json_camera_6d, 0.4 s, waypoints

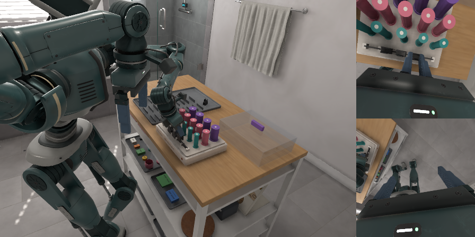R -102 -11 540, -5 84 53, -18 52 -84, 110. L 7 55 960, 33 66 67, 50 48 -72, 17. Base. Camera 662, 5 -84 -53
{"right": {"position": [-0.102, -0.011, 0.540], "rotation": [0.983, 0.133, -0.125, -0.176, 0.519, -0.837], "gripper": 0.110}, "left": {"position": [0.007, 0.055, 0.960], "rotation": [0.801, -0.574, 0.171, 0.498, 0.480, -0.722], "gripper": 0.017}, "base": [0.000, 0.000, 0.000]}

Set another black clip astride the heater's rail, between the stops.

{"right": {"position": [-0.102, -0.011, 0.540], "rotation": [0.983, 0.133, -0.125, -0.176, 0.519, -0.837], "gripper": 0.110}, "left": {"position": [0.006, 0.075, 0.973], "rotation": [0.802, -0.573, 0.171, 0.496, 0.478, -0.725], "gripper": 0.000}, "base": [0.000, 0.000, 0.000]}
